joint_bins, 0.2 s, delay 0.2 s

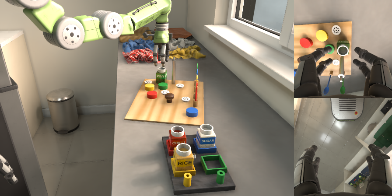R joints -23 -42 94 66 73 -163 6, 382 -67 138, 0 0 -100, 0 100 0, 126, tips 18 -74 147, 18 74 147, -18 74 147, -18 -74 147. L joints 96 33 44 26 48 -131 -103, 27 764 120, 1 -1 -100, -56 83 -1, 57, tips 18 37 146, 18 -37 147, -18 -37 147, -18 37 147. Torso joints 744. Base. Camera 869 -15 508, -69 56 -46, 64 77 -2

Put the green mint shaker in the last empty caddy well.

128 128 128 128 128 128 128 255 128 128 128 128 128 128 128 128 128 128 128 128 128 128 128 128 128 128 128 116 128 128 128 128 128 128 128 128 128 128 128 128 128 128 128 128
